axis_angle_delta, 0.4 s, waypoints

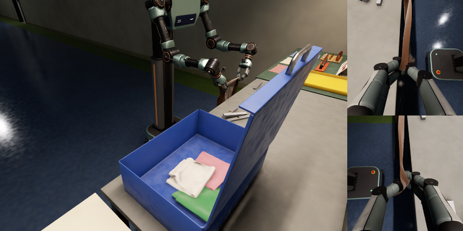R 536 -97 895, 6 61 -79, 100 0 8, 0, tips 0 0 143, 12 4 147, -12 3 148. L 536 133 894, 5 -62 -78, -100 1 -7, 0, tips 0 -10 140, 12 3 144, -12 4 143. Base. Camera 1109 -1222 1458, -56 63 -54, 74 67 0

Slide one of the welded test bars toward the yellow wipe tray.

right position: 2.3 0.7 -1.5; rotation: -0.58 0.81 0.11 0.3; thumb: 0.0 2.7 -2.0; index: 0.0 -2.4 -1.5; middle: 0.0 -2.7 -1.6
left position: 2.5 0.6 -1.4; thumb: 0.0 -1.6 -1.3; index: 0.0 1.7 -1.2; middle: 0.0 1.6 -1.0
base: 0.0 0.0 0.0
